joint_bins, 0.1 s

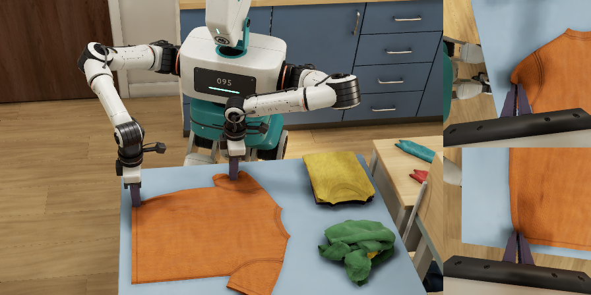R joints 118 24 -123 80 -61 76 -68, 531 -161 835, 0 0 -100, 92 38 0, 6. L joints 124 28 -112 121 114 -72 15, 340 87 836, 0 0 -100, 93 38 0, 5. Torso joints 206. Base. Camera 1548 369 2037, -73 -19 -66, -27 96 2

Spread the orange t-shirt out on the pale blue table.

128 126 129 123 130 133 126 15 130 129 131 121 137 122 120 13 127 128 128 128
